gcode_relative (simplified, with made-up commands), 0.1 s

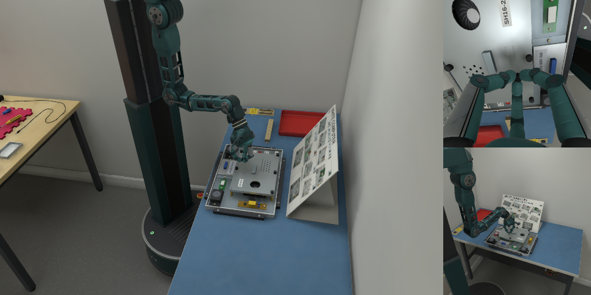R 400 51 104, 0 1 -100, -99 12 0, 8, tips 0 -11 152, 11 7 152, -11 6 152. Base. Camera 1135 -800 1043, -56 55 -62, 73 68 -5

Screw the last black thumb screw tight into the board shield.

G91 G1 X7.8 Y-21.8 Z-0.2 A0.1 B-0.2 C-3.3 S0.0
